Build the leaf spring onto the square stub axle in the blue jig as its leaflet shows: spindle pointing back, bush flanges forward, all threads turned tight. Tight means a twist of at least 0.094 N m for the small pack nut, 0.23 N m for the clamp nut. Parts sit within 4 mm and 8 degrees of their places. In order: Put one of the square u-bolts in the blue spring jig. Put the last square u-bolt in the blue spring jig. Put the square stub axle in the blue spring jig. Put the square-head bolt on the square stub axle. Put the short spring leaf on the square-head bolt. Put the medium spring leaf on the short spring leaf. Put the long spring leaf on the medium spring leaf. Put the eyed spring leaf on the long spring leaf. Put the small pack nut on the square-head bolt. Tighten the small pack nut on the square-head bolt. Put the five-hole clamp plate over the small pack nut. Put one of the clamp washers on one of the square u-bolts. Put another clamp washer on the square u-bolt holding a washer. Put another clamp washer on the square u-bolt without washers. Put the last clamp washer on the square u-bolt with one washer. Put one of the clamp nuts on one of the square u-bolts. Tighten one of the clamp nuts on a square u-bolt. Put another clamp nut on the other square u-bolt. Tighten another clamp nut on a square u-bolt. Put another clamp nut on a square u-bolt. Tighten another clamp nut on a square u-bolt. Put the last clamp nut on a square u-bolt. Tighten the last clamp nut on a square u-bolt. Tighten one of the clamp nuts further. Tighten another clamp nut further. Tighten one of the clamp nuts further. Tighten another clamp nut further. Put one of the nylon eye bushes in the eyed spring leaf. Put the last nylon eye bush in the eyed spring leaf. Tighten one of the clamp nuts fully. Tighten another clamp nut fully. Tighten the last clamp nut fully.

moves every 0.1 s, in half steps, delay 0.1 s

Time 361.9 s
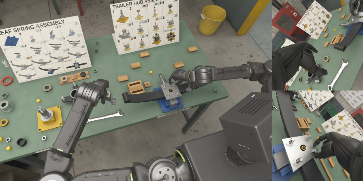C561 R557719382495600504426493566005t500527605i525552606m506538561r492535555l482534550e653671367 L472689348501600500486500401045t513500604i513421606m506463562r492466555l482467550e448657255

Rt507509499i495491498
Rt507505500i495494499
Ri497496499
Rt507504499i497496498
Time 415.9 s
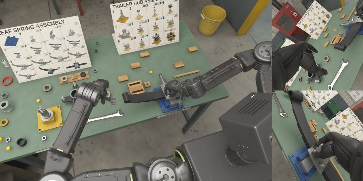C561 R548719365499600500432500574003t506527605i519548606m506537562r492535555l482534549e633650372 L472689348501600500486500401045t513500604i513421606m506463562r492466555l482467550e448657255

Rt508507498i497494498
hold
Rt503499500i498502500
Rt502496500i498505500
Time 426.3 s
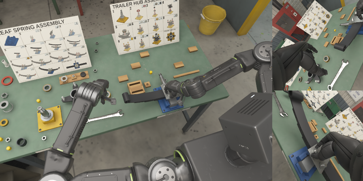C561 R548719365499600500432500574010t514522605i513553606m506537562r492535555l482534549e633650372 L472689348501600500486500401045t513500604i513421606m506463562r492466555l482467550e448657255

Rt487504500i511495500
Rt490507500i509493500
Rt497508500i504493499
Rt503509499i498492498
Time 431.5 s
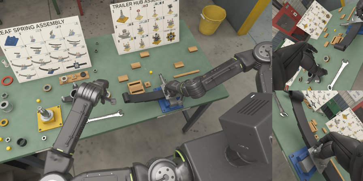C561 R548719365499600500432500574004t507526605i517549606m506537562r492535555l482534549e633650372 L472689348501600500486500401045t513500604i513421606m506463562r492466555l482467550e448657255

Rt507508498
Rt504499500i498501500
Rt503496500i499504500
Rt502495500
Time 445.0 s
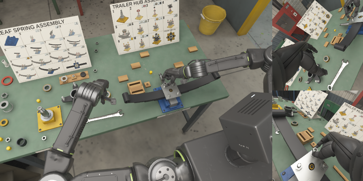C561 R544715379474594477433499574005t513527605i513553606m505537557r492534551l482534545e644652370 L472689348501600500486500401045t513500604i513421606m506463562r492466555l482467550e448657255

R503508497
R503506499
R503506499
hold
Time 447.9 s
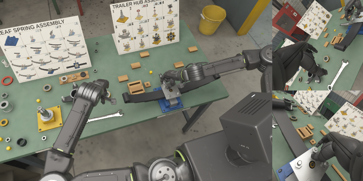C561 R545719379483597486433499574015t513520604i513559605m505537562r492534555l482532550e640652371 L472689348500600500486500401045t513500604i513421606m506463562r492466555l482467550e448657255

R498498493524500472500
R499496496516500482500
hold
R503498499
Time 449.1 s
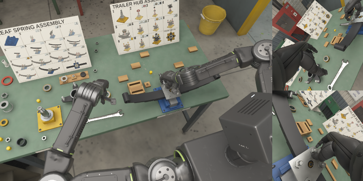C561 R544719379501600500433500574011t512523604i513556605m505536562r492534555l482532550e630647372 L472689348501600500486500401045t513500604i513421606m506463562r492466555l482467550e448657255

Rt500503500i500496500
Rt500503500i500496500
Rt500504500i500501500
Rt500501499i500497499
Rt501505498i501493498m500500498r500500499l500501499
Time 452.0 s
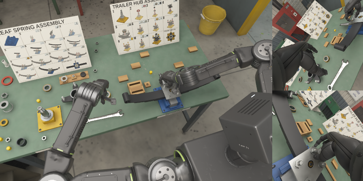C561 R544719379501600500433500574009t503524604i521555605m506537559r491535553l482534548e630647372 L472689348501600500486500401045t513500604i513421606m506463562r492466555l482467550e448657255

Rt504508500i497492499m500500501
Rt507509499i495491498
Rt507505499i496494498l500500501
Ri497496498
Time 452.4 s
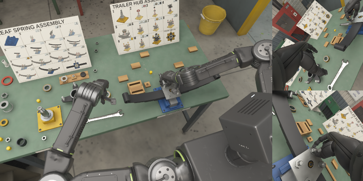C561 R544719379501600500433500574000t502532604i523548605m506537561r491535554l482534549e630647372 L472689348501600500486500401045t513500604i513421606m506463562r492466555l482467550e448657255

Rt507503499i497496498m500500501
Rt507503499i496496498
Rt508503499i495496498r500500501
Rt509504499i495495498
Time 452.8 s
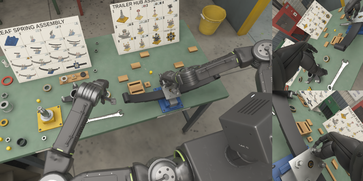C561 R544719379501600500433500574001t505530604i521550605m506537562r491535554l482533550e630647372 L472689348501600500486500401045t513500604i513421606m506463562r492466555l482467550e448657255

Rt508505498i495494498
Rt507506498
Rt506507498
Rt503499500i498501500
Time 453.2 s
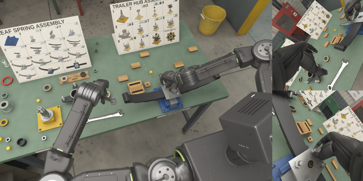C561 R544719379501600500433500574004t510527604i515552606m506537562r491535555l482533550e630647372 L472689348501600500486500401045t513500604i513421606m506463562r492466555l482467550e448657255

Rt503496500i499504500
Rt502495500i499505500
Rt497496500i502503500
Rt491499500i508500500
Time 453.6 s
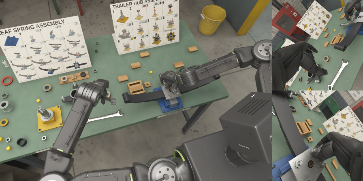C561 R544719379501600500433500574009t514524604i513555606m506537562r491535555l482533550e630647372 L472689348501600500486500401045t513500604i513421606m506463562r492466555l482467550e448657255

Rt487504500i512496500
Rt488506500i511494500
Rt495507499i505493499
Rt502508499i499492498
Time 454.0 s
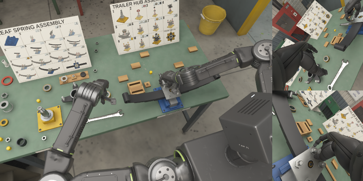C561 R544719379501600500433500574007t502525604i524554606m506537562r491535555l482533550e630647372 L472689348501600500486500401045t513500604i513421606m506463562r492466555l482467550e448657255

Rt506509499i495492498
Rt507506500
Rt506504500
Rt506503499i496496498
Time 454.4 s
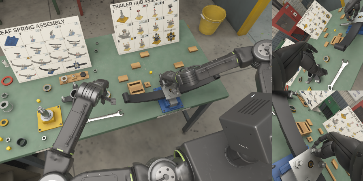C561 R544719379501600500433500574000t503531604i523548605m506537562r491535555l482533550e630647372 L472689348501600500486500401045t513500604i513421606m506463562r492466555l482467550e448657255

R503500499t507503499i496496498
Rt507503498i495496498
Rt508504498i495495498
Rt508505498i495495498
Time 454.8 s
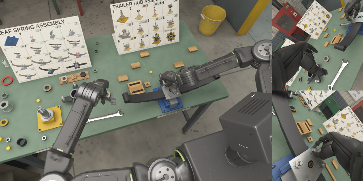C561 R544719379501600500433500574002t505529604i520550605m506537562r491535555l482533550e630647372 L472689348501600500486500401045t513500604i513421606m506463562r492466555l482467550e448657255

Rt508506498i496494498
Rt507507498
Rt504500500i499500500
Rt502497500i499503500
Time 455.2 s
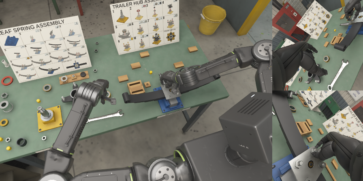C561 R544719379501600500433500574005t512527604i513552605m506537562r491535555l482533550e630647372 L472689348501600500486500401045t513500604i513421606m506463562r492466555l482467550e448657255

Rt502495500i499505500
Rt499496500i501504500
Rt494498500i506501500
Rt488502500i510497500
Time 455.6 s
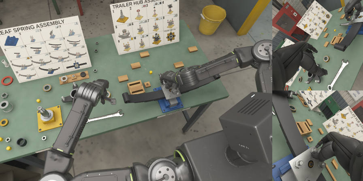C561 R544719379501600500433500574011t514523604i513556605m506537562r491535555l482533550e630647372 L472689348501600500486500401045t513500604i513421606m506463562r492466555l482467550e448657255

Rt487505500i511494500
Rt492507500i507494500
Rt499508499i501493499
Rt505509499i497492498
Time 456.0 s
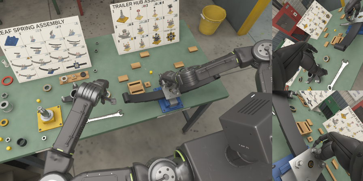C561 R544719379501600500433500574005t501526604i525552606m506537562r491535555l482533550e630647372 L472689348501600500486500401045t513500604i513421606m506463562r492466555l482467550e448657255

Rt506508499i495492498
Rt506504500i496495499
Rt506503500
Rt507503499i497496498
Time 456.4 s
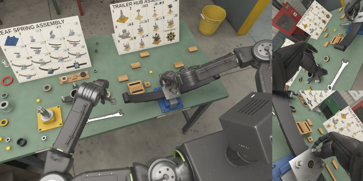C561 R544719379501600500433500574000t503531604i523548605m506537562r491535555l482533550e630647372 L472689348501600500486500401045t513500604i513421606m506463562r492466555l482467550e448657255

Rt508503499i496496498
Rt508504498i495496497
Rt509504498i495495498
Ri495494498
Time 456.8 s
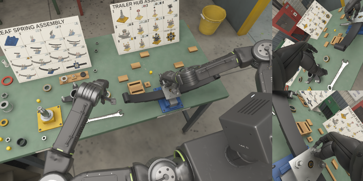C561 R544719379501600500433500574002t506529604i519551605m506537562r491535555l482533550e630647372 L472689348501600500486500401045t513500604i513421606m506463562r492466555l482467550e448657255

Rt507506498
Rt506507498
Rt503498500i499501500
Rt502495500i499504500
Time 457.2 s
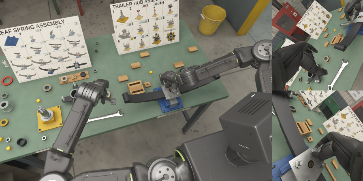C561 R544719379501600500433500574005t512527604i513552606m506537562r491535555l482533550e630647372 L472689348501600500486500401045t513500604i513421606m506463562r492466555l482467550e448657255

Rt500495500i499505500
Rt496497500i504503500
Rt490501500i509500500
Rt487505500i512496500
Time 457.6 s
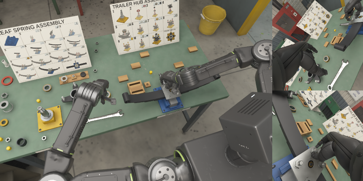C561 R544719379501600500433500574011t514523604i512556606m506537562r491535555l482533550e630647372 L472689348501600500486500401045t513500604i513421606m506463562r492466555l482467550e448657255

Rt490507500i510494500
Rt496507500i504493499
Rt503508499i498492498
Rt506508499i495491498
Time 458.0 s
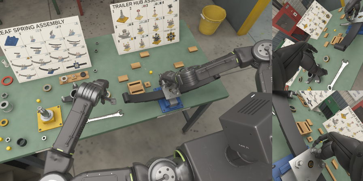C561 R544719379501600500433500574003t501528604i525551606m506537562r491535555l482533550e630647372 L472689348501600500486500401045t513500604i513421606m506463562r492466555l482467550e448657255

Rt507505500i496494499
Rt506503500i496496499
Rt506503499
Rt507503499i496496498
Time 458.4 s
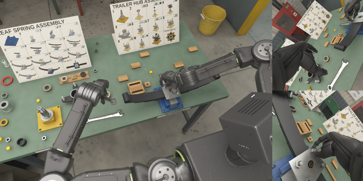C561 R544719379501600500433500574000t503531604i522548605m506537562r491535555l482533550e630647372 L472689348501600500486500401045t513500604i513421606m506463562r492466555l482467550e448657255

Rt508504498i496496498
Rt508504498i495496498
Rt509505498i495495498
Ri496494498
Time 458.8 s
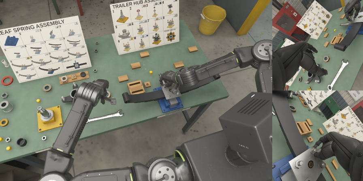C561 R544719379501600500433500574002t506529604i519550606m506537562r491535555l482533550e630647372 L472689348501600500486500401045t513500604i513421606m506463562r492466555l482467550e448657255

Rt507507498
Rt503499500i498501500
Rt503496500i499504500
Rt502495500i499505500
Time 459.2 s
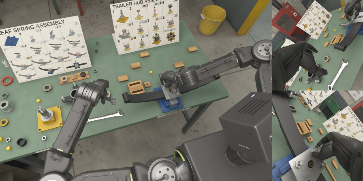C561 R544719379501600500433500574005t513527604i513553606m506537562r491535555l482533550e630647372 L472689348501600500486500401045t513500604i513421606m506463562r492466555l482467550e448657255

Rt498496500i501503500
Rt492499500i507501500
Rt487503500i511497500
Rt487506500i511494500
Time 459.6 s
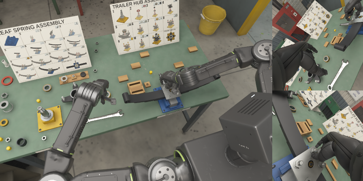C561 R544719379501600500433500574012t511522604i515557606m506537562r491535555l482533550e630647372 L472689348501600500486500401045t513500604i513421606m506463562r492466555l482467550e448657255

Rt493507499i506493499
Rt501508499i500492498
Rt506509499i496492498
Rt507508499i495493498
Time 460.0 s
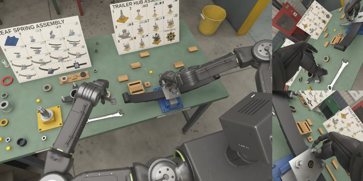C561 R544719379501600500433500574001t500529604i525549605m506537562r491535555l482533550e630647372 L472689348501600500486500401045t513500604i513421606m506463562r492466555l482467550e448657255

Rt506504500i496495499
R503500499t506503500i496496499
Rt507503499
Rt508503499i496496498
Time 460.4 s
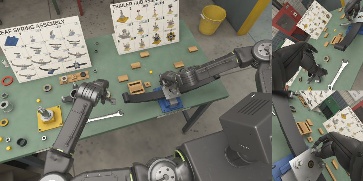C561 R544719379501600500433500574000t503531604i522548605m506537562r491535555l482533550e630647372 L472689348501600500486500401045t513500604i513421606m506463562r492466555l482467550e448657255

Rt509504498i496496498
Ri495495498
Rt508505498i495494498
Rt507506498
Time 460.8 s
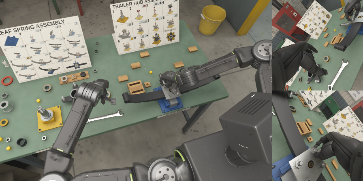C561 R544719379501600500433500574003t507528604i518551605m506537562r491535555l482533550e630647372 L472689348501600500486500401045t513500604i513421606m506463562r492466555l482467550e448657255

Rt506507498i499493498
Rt503498500i500502500
Rt502495500i499505500
Rt500495500i500505500
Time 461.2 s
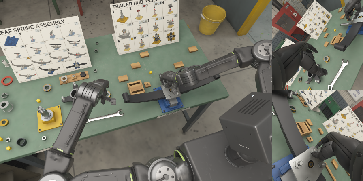C561 R544719379501600500433500574005t513527604i513553606m506537562r491535555l482533550e630647372 L472689348501600500486500401045t513500604i513421606m506463562r492466555l482467550e448657255

Rt494497500i504502500
Rt489501500i510499500
Rt487505500i512495500
Rt491507500i509494500
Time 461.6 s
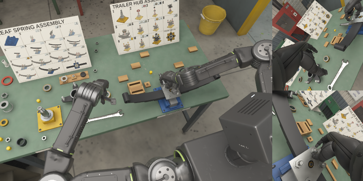C561 R544719379501600500433500574011t509522604i517556606m506537562r491535555l482533550e630647372 L472689348501600500486500401045t513500604i513421606m506463562r492466555l482467550e448657255

Rt498508500i503493499
Rt504509499i497492498
Rt507508499i495491498
Rt507504500i496495499
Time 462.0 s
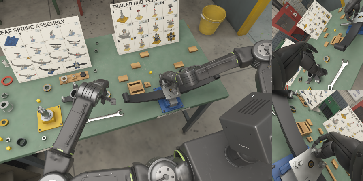C561 R544719379501600500433500574000t502531604i524548605m506537562r491535555l482533550e630647372 L472689348501600500486500401045t513500604i513421606m506463562r492466555l482467550e448657255

Rt506503500
Rt506503499i496496498
Rt507503499i496496498
Rt508504498i495496498
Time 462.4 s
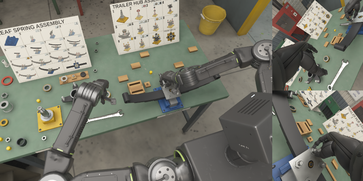C561 R544719379501600500433500574000t504530604i522548605m506537562r491535555l482533550e630647372 L472689348501600500486500401045t513500604i513421606m506463562r492466555l482467550e448657255

Rt509504498i495496498
Rt509505498i495495498
Rt508506498
hold
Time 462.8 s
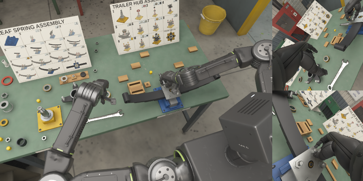C561 R544719379501600500433500574004t509527604i516552606m506537562r491535555l482533550e630647372 L472689348501600500486500401045t513500604i513421606m506463562r492466555l482467550e448657255

Rt503499500i499501500
Rt502496500i499504500
Rt502495500i499505500
Rt497496500i502503500
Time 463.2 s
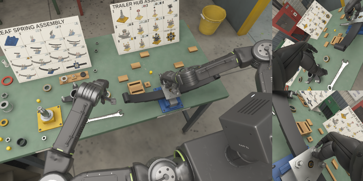C561 R544719379501600500433500574007t513525604i513554606m506537562r491535555l482533550e630647372 L472689348501600500486500401045t513500604i513421606m506463562r492466555l482467550e448657255

Rt491500500i507500500
Rt487504500i511496500
Rt488506500i511494500
Rt495507499i506494499
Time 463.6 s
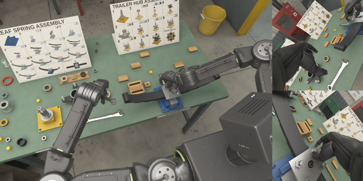C561 R544719379501600500433500574010t506523604i519555606m506537562r491535555l482533550e630647372 L472689348501600500486500401045t513500604i513421606m506463562r492466555l482467550e448657255

Rt502508499i499493498
Rt506509499i495491498
Rt507506500i495494499
Rt506504500
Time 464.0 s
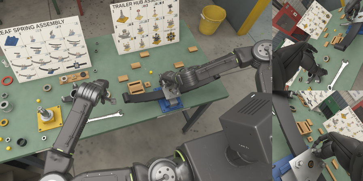C561 R544719379501600500433500574000t502531604i523548604m506537562r491535555l482533550e630647372 L472689348501600500486500401045t513500604i513421606m506463562r492466555l482467550e448657255

Ri497496498
Rt507503499i496496498
Rt508503498i496496498
Rt509504498i495496498
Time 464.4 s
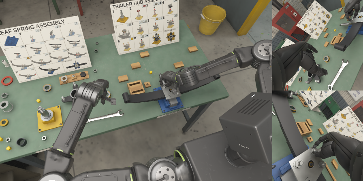C561 R544719379501600500433500574000t504530604i521549605m506537562r491535555l482533550e630647372 L472689348501600500486500401045t513500604i513421606m506463562r492466555l482467550e448657255

Rt508505498i495495498
Rt508506498i496494498
hold
Rt504499500i498500500
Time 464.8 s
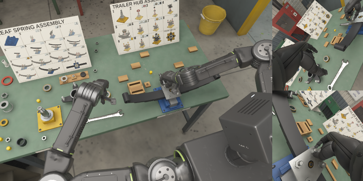C561 R544719379501600500433500574004t509527604i515552605m506537562r491535555l482533550e630647372 L472689348501600500486500401045t513500604i513421606m506463562r492466555l482467550e448657255

Rt503497500i499503500
Rt502495500i499505500
Rt499496500i501504500
Rt493498500i505502500
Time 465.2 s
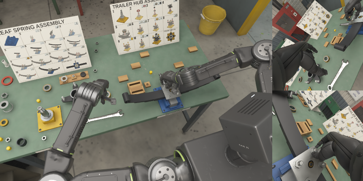C561 R544719379501600500433500574008t514524604i513555605m506537562r491535555l482533550e630647372 L472689348501600500486500401045t513500604i513421606m506463562r492466555l482467550e448657255

Rt488502500i510497500
Rt487506500i511494500
Rt492507500i507493500
Rt499508500i501493499
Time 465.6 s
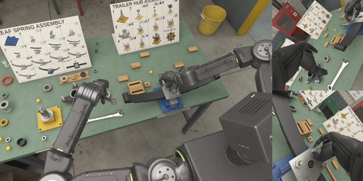C561 R544719379501600500433500574009t503524604i522554606m506537562r491535555l482533550e630647372 L472689348501600500486500401045t513500604i513421606m506463562r492466555l482467550e448657255

Rt505508499i497492498
Rt507508499i495492498
Rt507504500i497495499
Rt507503499i497496498
